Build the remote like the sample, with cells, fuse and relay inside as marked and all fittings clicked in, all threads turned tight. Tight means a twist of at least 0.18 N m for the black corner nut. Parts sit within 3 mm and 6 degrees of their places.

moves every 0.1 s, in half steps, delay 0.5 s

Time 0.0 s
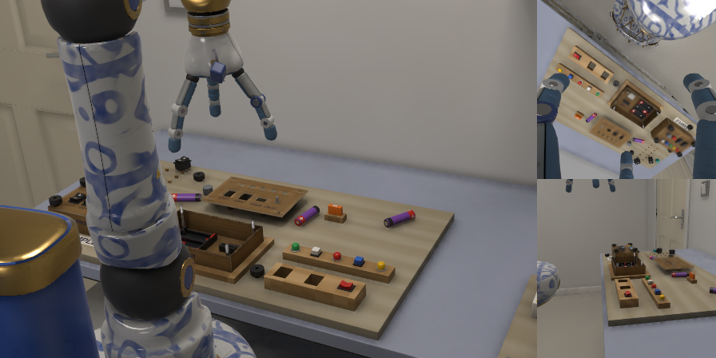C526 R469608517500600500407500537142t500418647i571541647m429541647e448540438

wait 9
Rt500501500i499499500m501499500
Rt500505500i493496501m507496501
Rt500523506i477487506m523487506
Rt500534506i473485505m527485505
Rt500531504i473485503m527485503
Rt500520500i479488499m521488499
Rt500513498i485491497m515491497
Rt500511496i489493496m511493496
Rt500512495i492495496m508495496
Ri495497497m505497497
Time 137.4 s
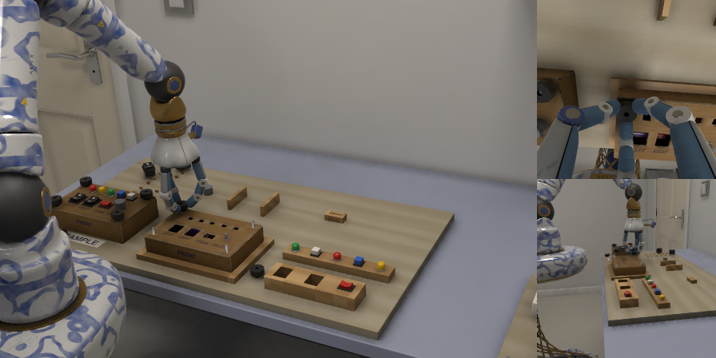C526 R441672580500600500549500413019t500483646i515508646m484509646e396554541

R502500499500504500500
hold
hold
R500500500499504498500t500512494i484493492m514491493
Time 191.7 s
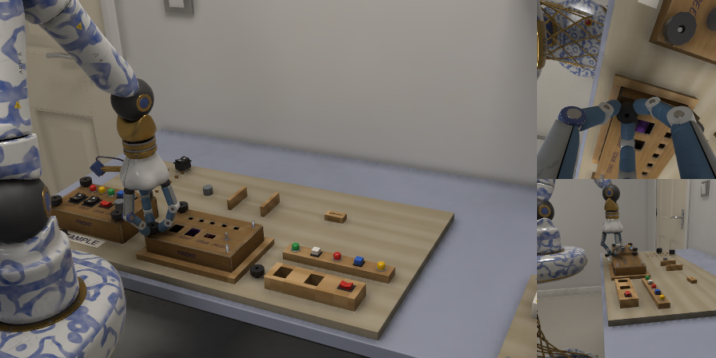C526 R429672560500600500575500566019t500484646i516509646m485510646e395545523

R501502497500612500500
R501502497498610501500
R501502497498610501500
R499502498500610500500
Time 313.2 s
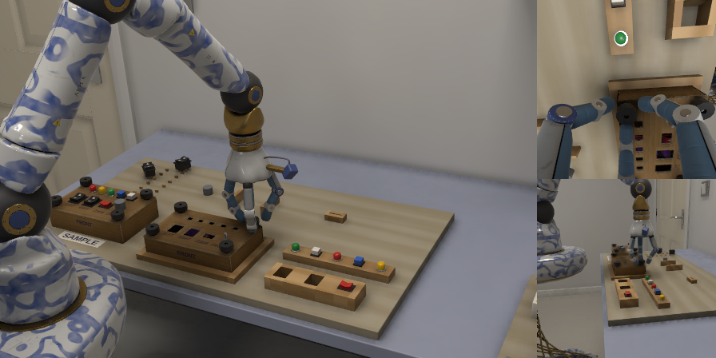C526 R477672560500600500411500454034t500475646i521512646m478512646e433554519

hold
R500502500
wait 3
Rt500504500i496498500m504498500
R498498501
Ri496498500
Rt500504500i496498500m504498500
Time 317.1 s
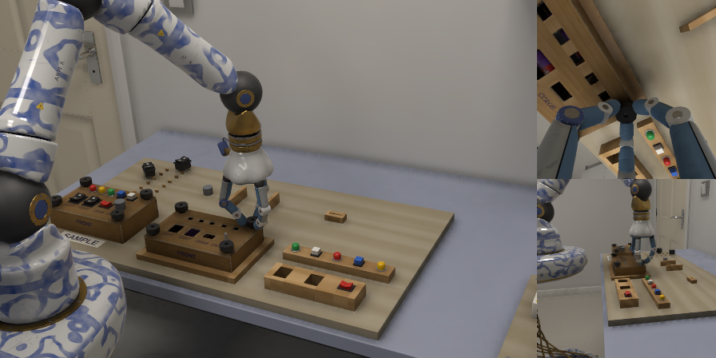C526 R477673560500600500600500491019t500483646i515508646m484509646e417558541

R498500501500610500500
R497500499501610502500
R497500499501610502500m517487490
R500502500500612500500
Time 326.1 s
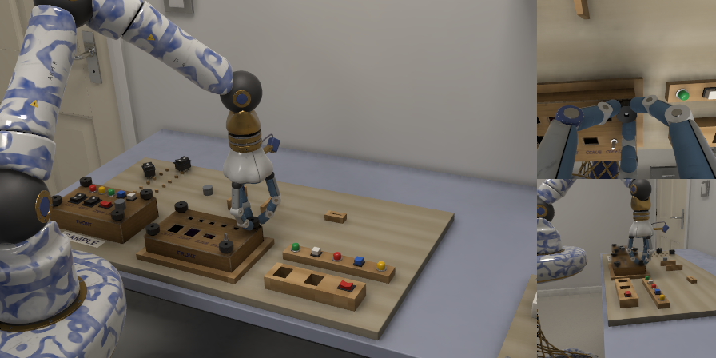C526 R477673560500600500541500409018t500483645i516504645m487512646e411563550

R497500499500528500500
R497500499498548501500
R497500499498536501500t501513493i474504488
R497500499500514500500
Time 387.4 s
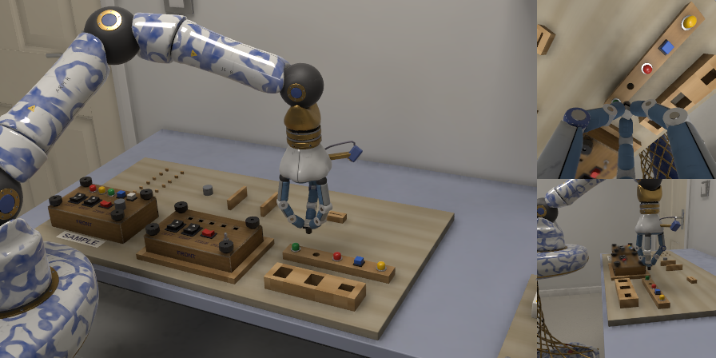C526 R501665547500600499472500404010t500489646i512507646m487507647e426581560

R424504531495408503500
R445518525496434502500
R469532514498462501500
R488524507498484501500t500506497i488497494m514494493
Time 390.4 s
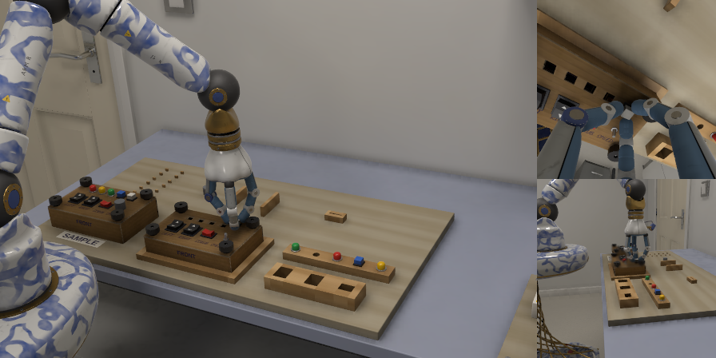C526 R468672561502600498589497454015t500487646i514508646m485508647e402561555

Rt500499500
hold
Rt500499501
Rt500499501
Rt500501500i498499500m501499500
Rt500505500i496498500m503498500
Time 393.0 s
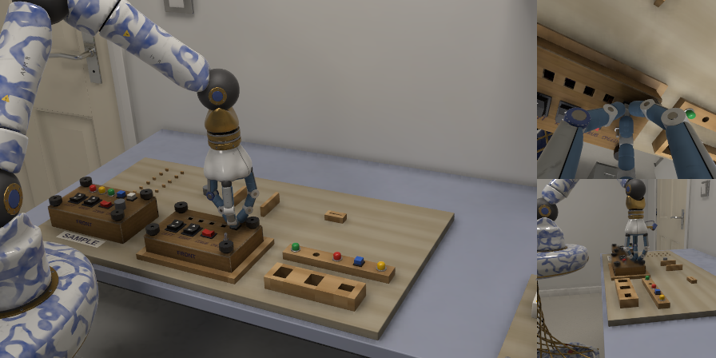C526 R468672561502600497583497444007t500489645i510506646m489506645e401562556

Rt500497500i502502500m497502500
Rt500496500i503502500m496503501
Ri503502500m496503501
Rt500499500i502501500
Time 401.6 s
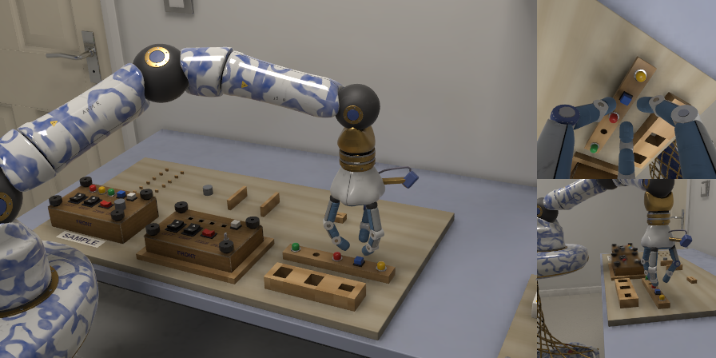C526 R523673534499600500451500413030t500477647i520512647m480511646e445595548

R503536501
R500528500
R497514499
hold
hold
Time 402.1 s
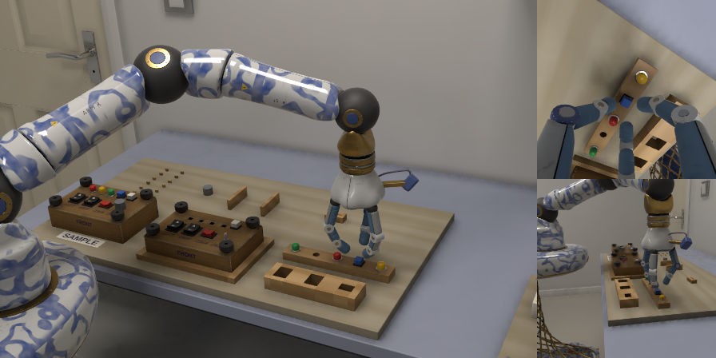C526 R524675535500600500451500413030t500477647i520512647m480511646e445596548

Rt500503500i498499500m502499500
Rt500505500i496498500m504498500
Rt500505500
Rt500505500i496497500m504498500
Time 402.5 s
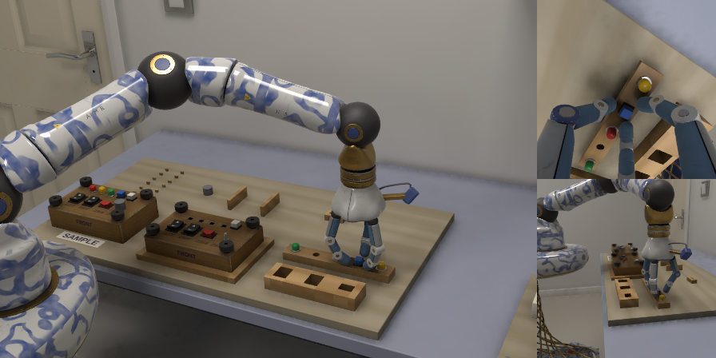C526 R524681535500600500451500413030t500477647i520512647m480511646e446599548

Rt500505500i496497500m504498500
Rt500505500i496497500m504498500
Rt500505500i495498500m504498500
Rt500503500i497499500m502499500
Rt500504498i494497497m505497497
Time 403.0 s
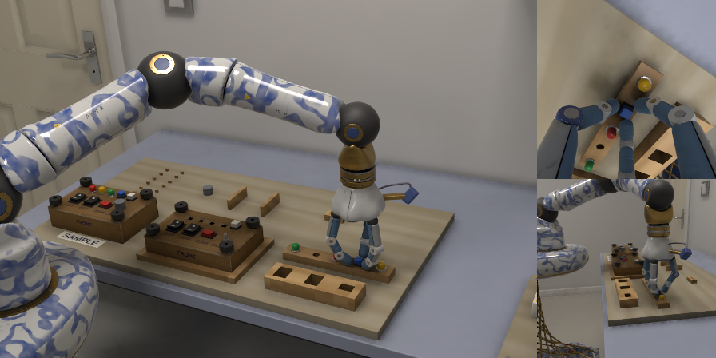C526 R524681535500600500451500413022t500482647i517510647m483510646e446599548

Rt500507496i490494494m510494494
Rt500510494i486492491m514492491
R500496500
R500492500m513493493
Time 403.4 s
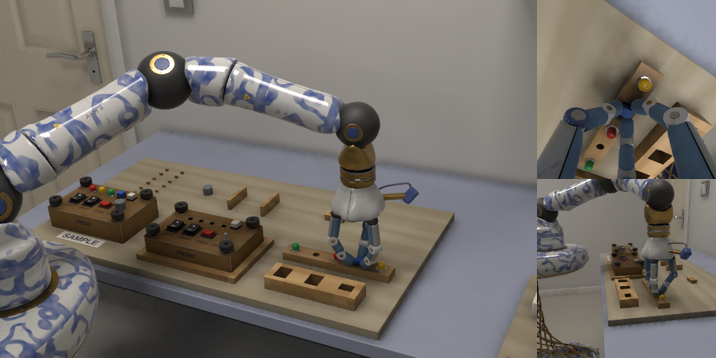C526 R524681535500600500451500413013t500487647i513508647m486508647e446599549

R500482500
R500476500
R500484500
hold
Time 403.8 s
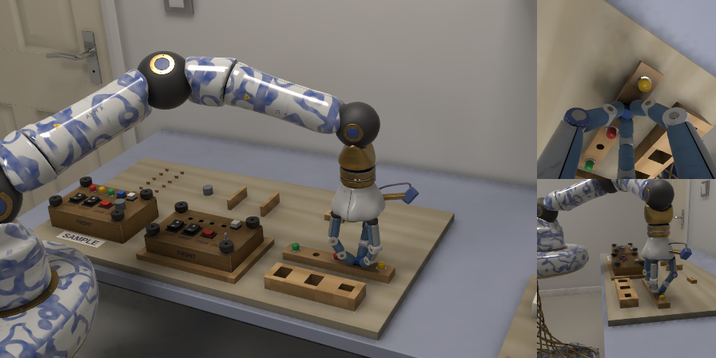C526 R524681535500600500451500413010t500488646i512506646m487507646e446599548

hold
hold
hold
R496472502498496501500
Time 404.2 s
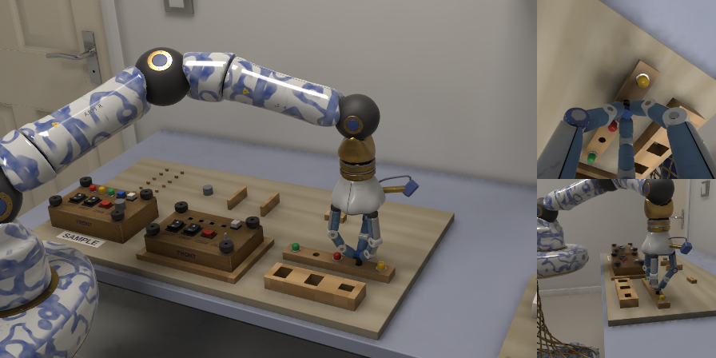C526 R524677535500600500451500413010t500488646i512506646m487507646e446597548

R489446506500492500500e485476506
R469438514500478500500
R446446526500460500500
R427464537500446500500m514494493
R411484542500438500500
R406494545498432501500
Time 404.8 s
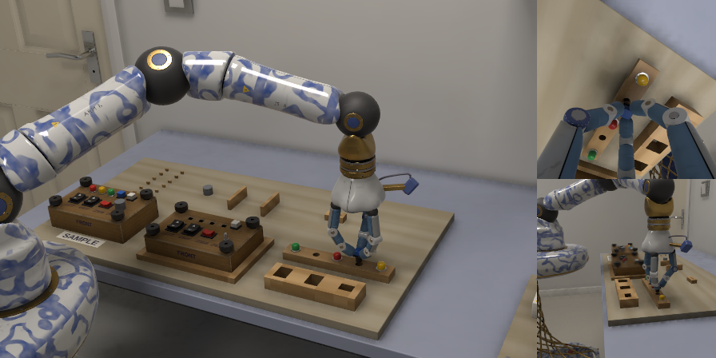C526 R523675535499600500452499412010t500488646i512506646m487507646e445596548

R404498546498430501500e421448521
R404500546499432503500e422450514
R404500546499432503500e424448502
R406498545498430501500e426450492
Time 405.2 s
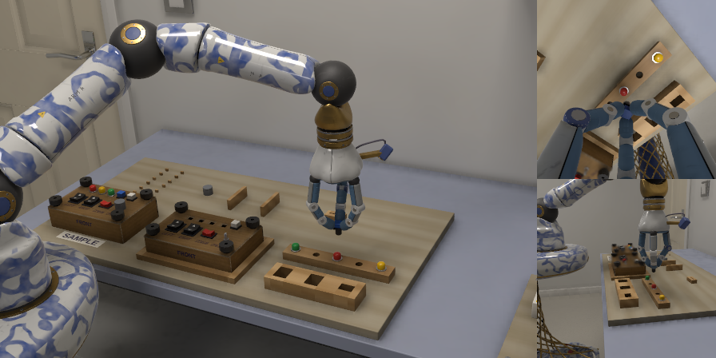C526 R513664540501600500477500403010t500488646i512506646m487507646e434584553

R406500545500430500500e427454486
R406500545500434500500e433456481
R413502541498438501500e442462476
R437514531499454503500e466480486
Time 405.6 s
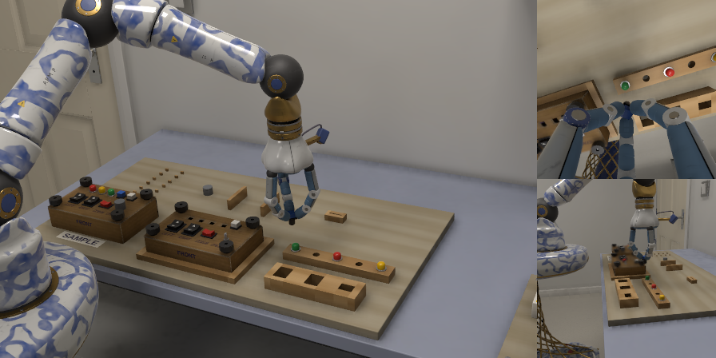C526 R492663550501600500528500404010t500489646i512506646m488507646e417571558

R465524519499474503500
R486518507
R496506502500496500500
hold
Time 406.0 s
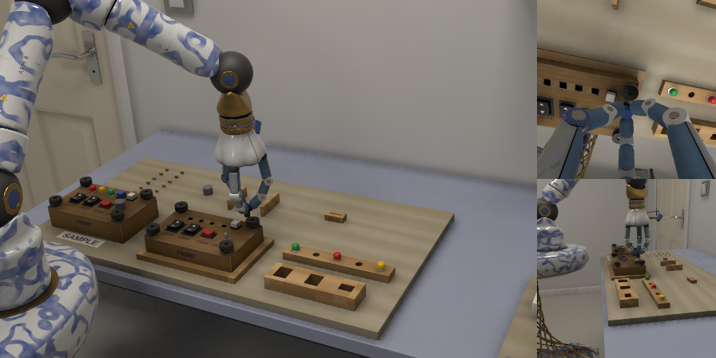C526 R474663558502600501568499426010t500489646i512506646m488507646e400560555

R500500500
Rt500508496i486494493m514494493
hold
R500504500
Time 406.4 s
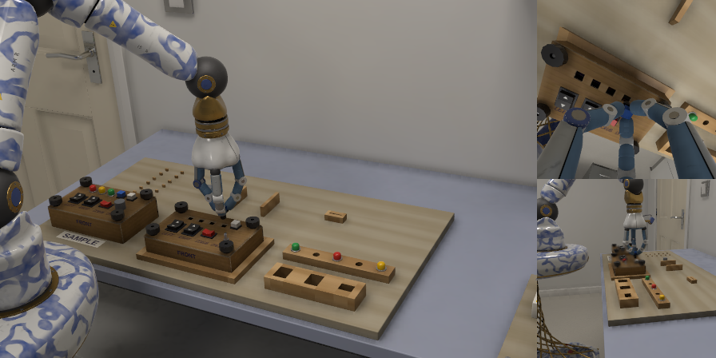C526 R462667564501600500586499449010t500489646i512506646m488507646e395558554

R500514500
R500518500
R500518500502500499500
R502516499
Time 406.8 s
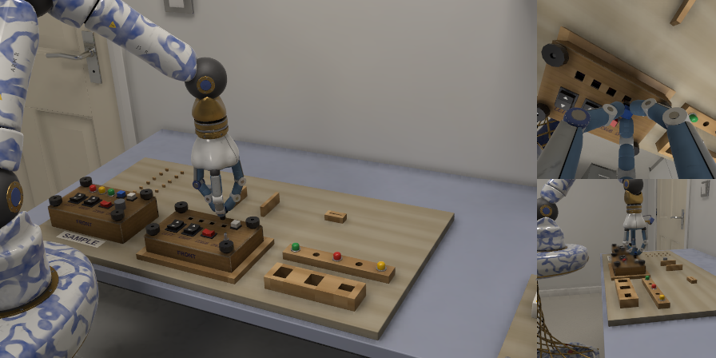C526 R462667564501600500587499450010t500489646i512507646m488507646e395558553

R502516499
R500512500
hold
R500500500
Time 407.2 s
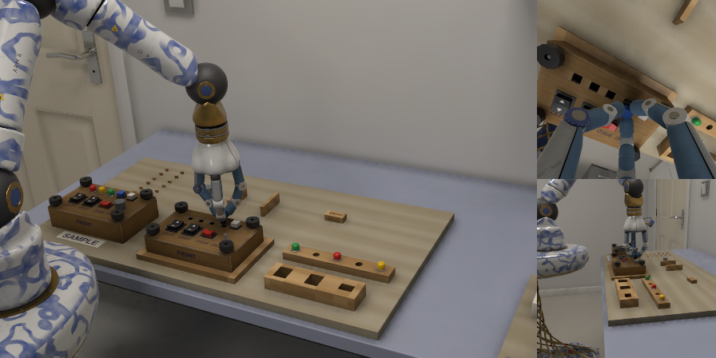C526 R462670564501600500587499450010t500489646i512507646m488507646e396559554

hold
hold
Rt500504498i492497496m507497496
Rt500501500i499500500m501500500
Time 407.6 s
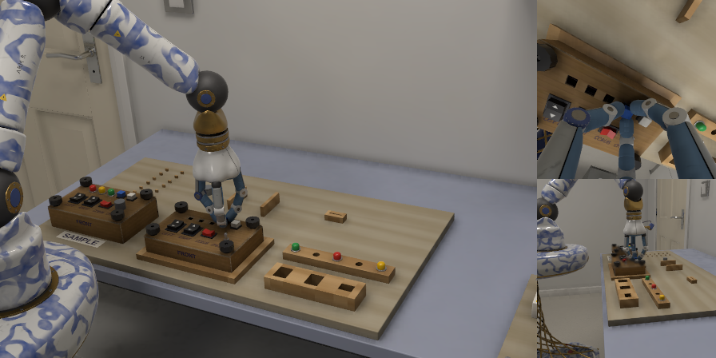C526 R462673564501600501587499450010t500489646i512507646m488507646e398560555

Rt500499500i501500500m499500500
Rt500498500i501501500m499501500
Rt500498499i502501499m499501499
Rt500497500m498501500
Ri502501500m498501500
Rt500497500
Rt500497500
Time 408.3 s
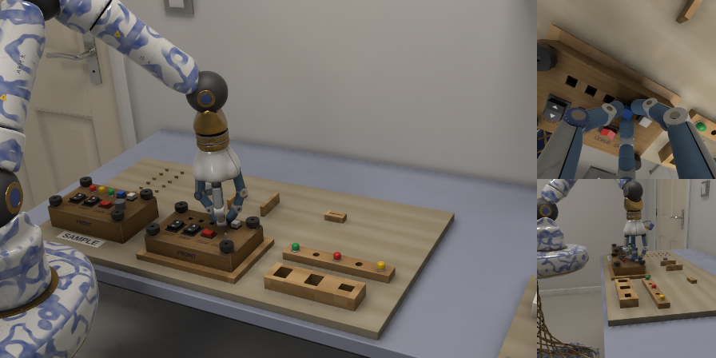C526 R462673564501600501587499450014t500487646i514508647m486508647e398560555

Ri501501500
hold
hold
Rt500501500i498499500m502499500
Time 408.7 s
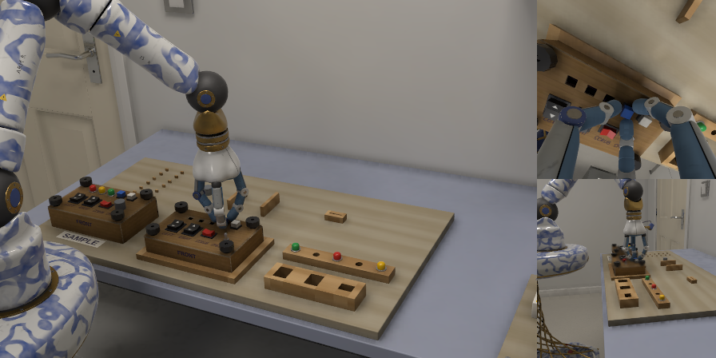C526 R462673564501600501587499450018t500484646i516509646m484509646e398560555

R500500500t500504500i496498500m504498500
hold
Rt500504501i496498500m504498500
Rt500504501i499500500m499500500
Rt500504501i500501500m499500500
R500502500t500501499i497499499m502499499
Rt500503498i493495497m508496497
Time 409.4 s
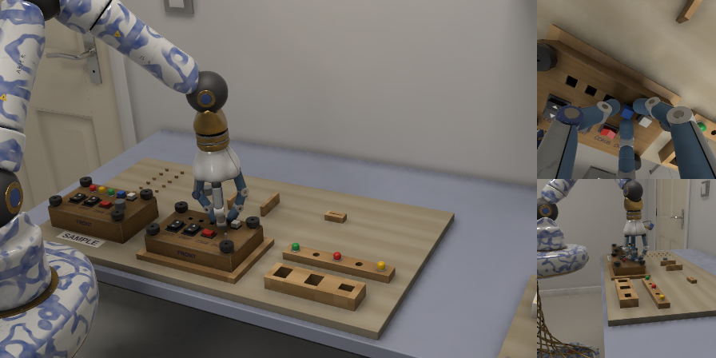C526 R462673564501600501587499450018t500483646i515509647m485509646e398560555

Rt500506496i489493494m512494494
Rt500508496i488493494m513493494
Ri488495494m512494494
R500498500500504500500m512495494
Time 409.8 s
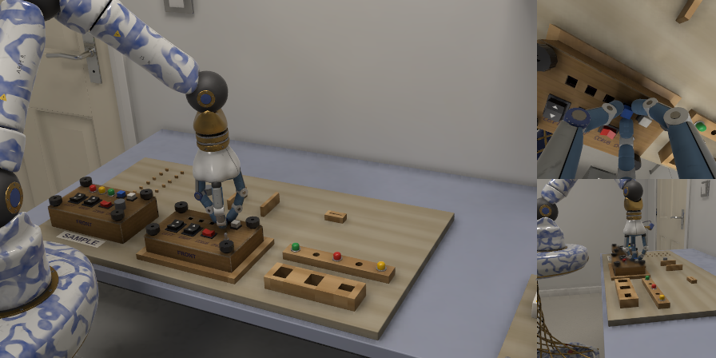C526 R462673564501600501587499450014t500487647i514508647m486508647e398560555

R500498500500508500500
R500500500500508500500
hold
hold
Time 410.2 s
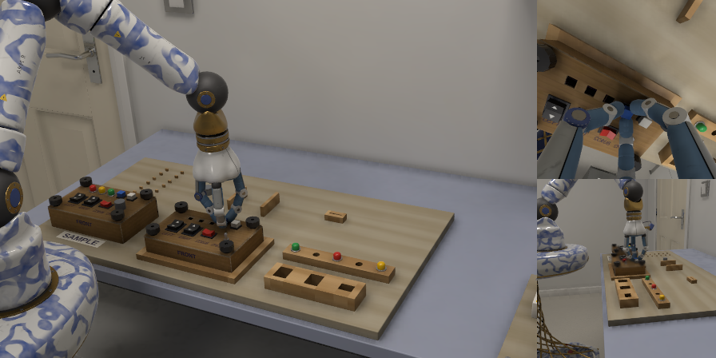C526 R462673564501600501587499450010t500489646i512506646m487507646e398560555

Rt500505498i491496496m509496496
Rt500502499i497499499m503499499
Rt500499500i501500500m499500500
Rt500499500i501501500m499501500
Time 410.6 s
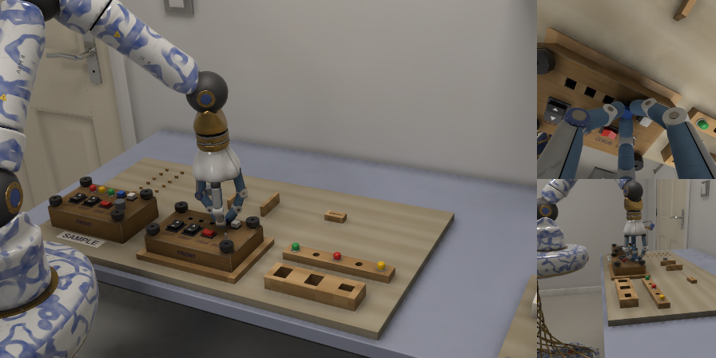C526 R462673564501600501585499447010t500489646i512506646m488506646e398560556

Rt500498500i501501500m499501500
Rt500498500i502501500m498501500
Rt500497500i503502500m497502500
hold
Rt500497500i501501500m499501500
Rt500497500
hold
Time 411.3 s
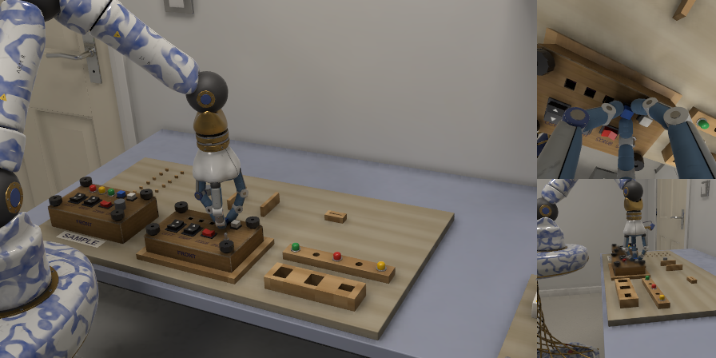C526 R462673564501600501584499446014t500487646i514507647m486507647e398560556

hold
hold
R504480498t500497500i502502500m498502500
R512462493
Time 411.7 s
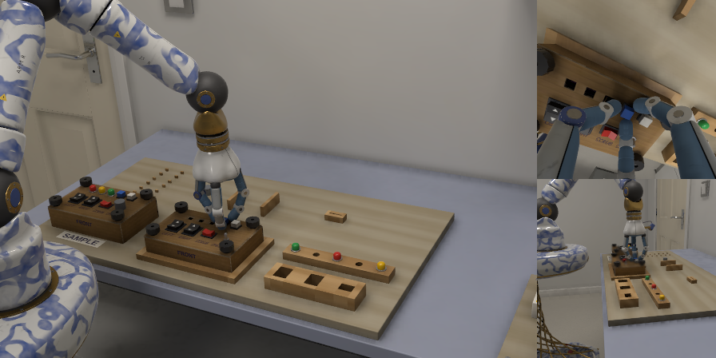C526 R462673564501600501584499446020t500484646i517509647m483509647e398560556

R543464482500498500500i502502500
R574478470499496503500t500499500
R593490462499496503500
R597498458500496500500
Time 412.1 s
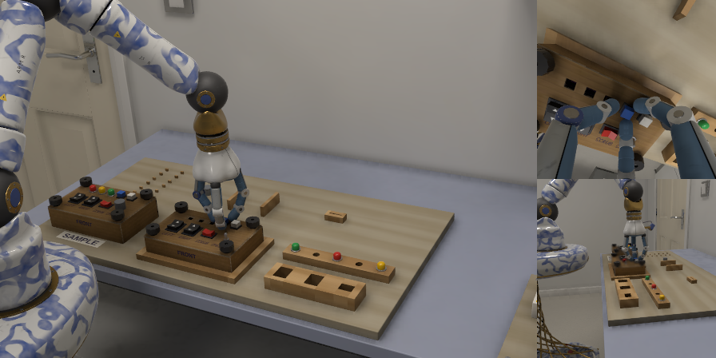C526 R462673564501600501584499446022t500481646i517509647m483509647e398560556

R596506458500496500500
R589514462500496500500e572546500
R561530474
R531542486499498498500
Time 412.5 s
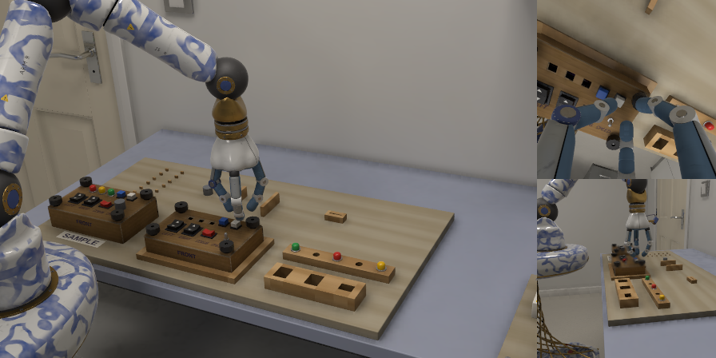C526 R474666559500600500585500448027t500478646i519511647m481511647e402560554

R511528494
R502510499
hold
hold
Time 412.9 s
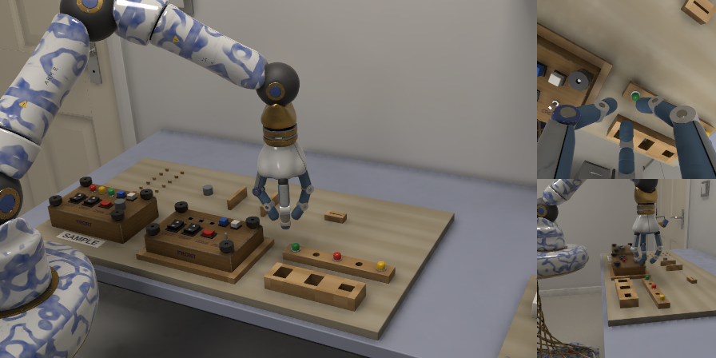C526 R494668551499600500587501450027t500478646i519511647m481511647e420569553

R499518503
R499536503502500499500
R500536500
R500526500
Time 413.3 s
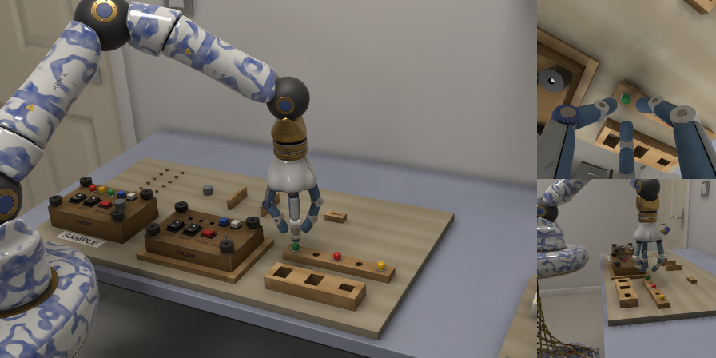C526 R496674550499600500587500451027t500478646i519511647m481511647e424574554

R498514501
hold
hold
hold
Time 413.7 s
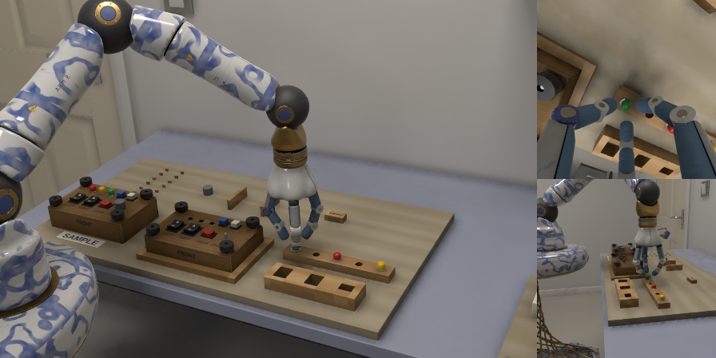C526 R496678550500600500587500451027t500478646i519511647m481511647e425575555

Rt500504500i495497500m505497500
hold
Rt500504501i495497500m505497500
Rt500504500i495497499m505497499
Rt500505500i495497500m505497500
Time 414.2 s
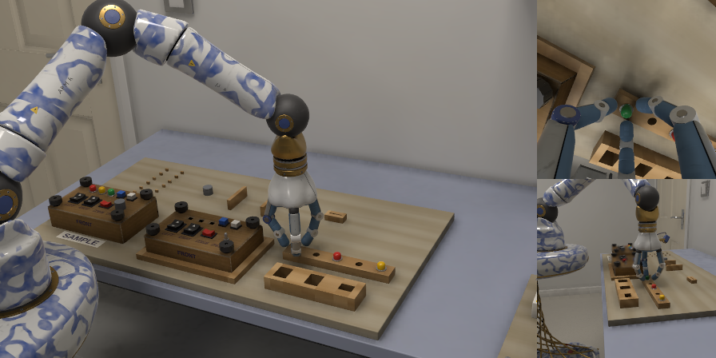C526 R496681550500600500587500451027t500478646i519511647m481511647e427576555

Rt500506500i495497500m505497500
Rt500505500i500499500m501500500
Rt500503498i496497497m505497497
Rt500506496i490494494m510494494
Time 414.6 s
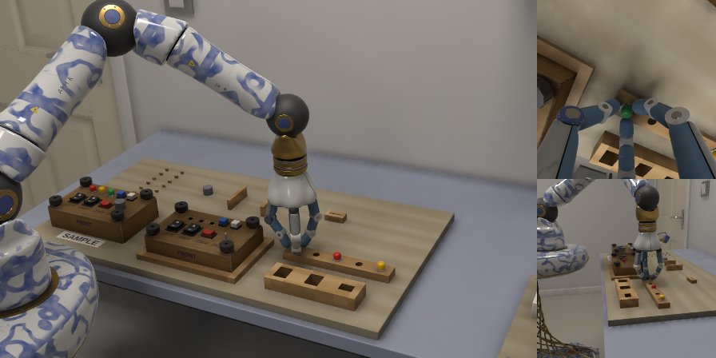C526 R496681550500600500587500451017t500483647i514508647m486508647e427576555

Rt500510494i485491491m515491491
R500498500
R500494500i487493492
R500486500m513492492
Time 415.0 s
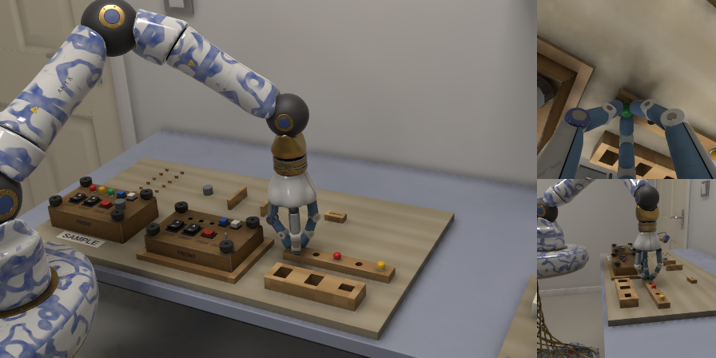C526 R496681550500600500587500451011t500487648i512507647m488507648e426576555

R500478500
R500480500
R500490500
hold
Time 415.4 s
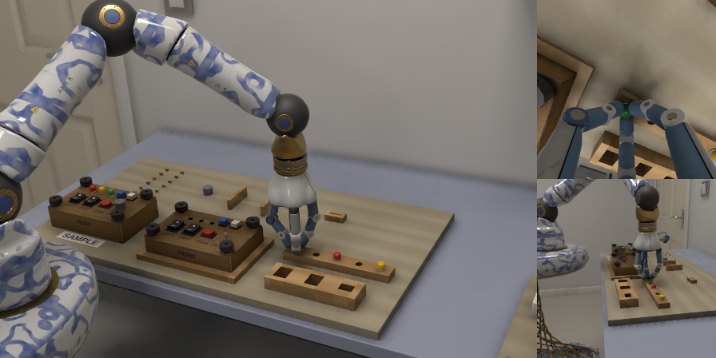C526 R496681550500600500587500451008t500487646i510506646m490506647e426576555

hold
R496476500
R488452504
R471444513
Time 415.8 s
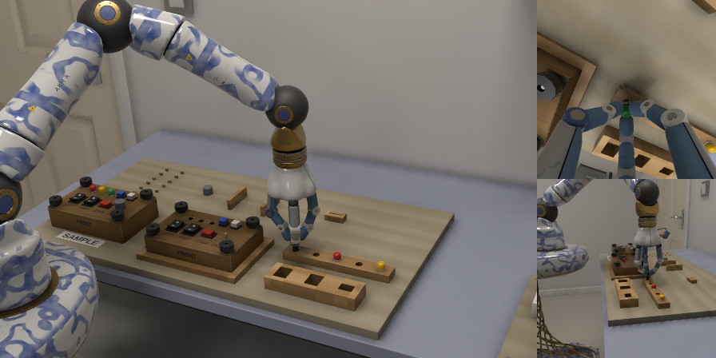C526 R496677550500600501587500451008t500487646i510506646m490506647e425575554

R450448522
R432462529498500501500
R421478535e431468507
R414490539499500503500
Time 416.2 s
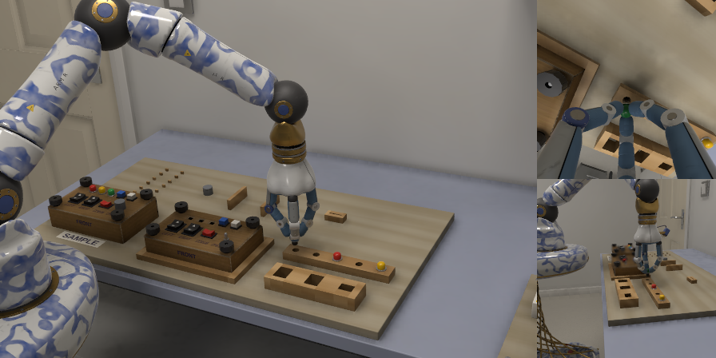C526 R496675550500600500587500451008t500487646i510506646m490506647e424573554

R411496538
R411498538
R416502538499502503500
R438516528
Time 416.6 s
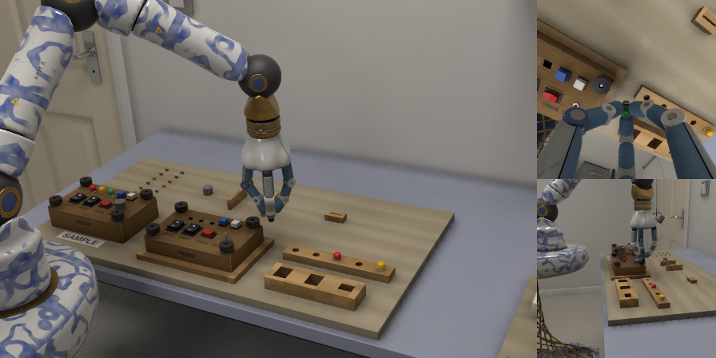C526 R483664555501600500587500451008t500487646i510506646m490506647e413565553

R464526517
R484520508
hold
hold
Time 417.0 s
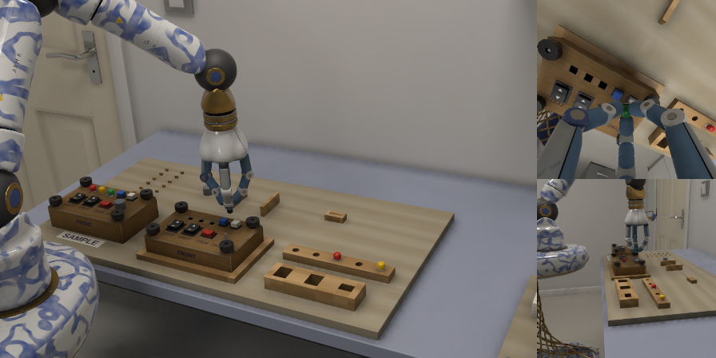C526 R464663564500600500587500451008t500487646i510506646m490506647e398558552

hold
R502508499
R502516499
R502518499
